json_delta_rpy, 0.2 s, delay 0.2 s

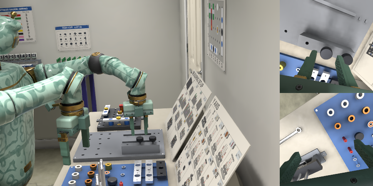R 448 -239 167, -1 0 -100, 17 99 0, 110. L 581 109 88, -1 1 -100, 97 23 0, 39. Base. Camera 785 -1147 599, -15 95 -27, 99 14 -6

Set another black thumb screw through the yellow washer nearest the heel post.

{"left": {"position": {"x": -0.1, "y": 0.2, "z": -0.8}}}
